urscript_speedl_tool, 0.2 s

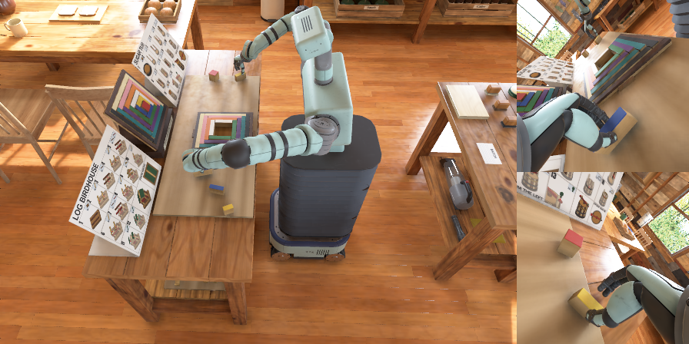R -105 1181 1543, 0 100 0, -55 0 83, 34, tips 13 16 104, 17 63 106, 4 63 105. L -245 1191 909, 0 100 0, 14 0 -99, 15, tips 13 -25 104, 17 -52 105, 3 -52 106. Base. Camera 2048, -1 80 60, 100 1 0

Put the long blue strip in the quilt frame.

speedl(in_tool([0.001, -0.001, -0.001, 0.00, 0.00, 0.00]), a=5) # right
rq_move(147) # right
set_thumb([0.000, 0.000, 0.000]) # right
set_index([0.000, 0.000, 0.000]) # right
set_middle([0.000, 0.000, 0.000]) # right
speedl(in_tool([0.065, -0.105, -0.132, -0.02, -0.03, -1.14]), a=5) # left
rq_move(255) # left
set_thumb([0.000, 0.000, 0.000]) # left
set_index([0.000, 0.000, 0.000]) # left
set_middle([0.003, 0.009, -0.004]) # left
set_base([0.000, 0.000, 0.00])
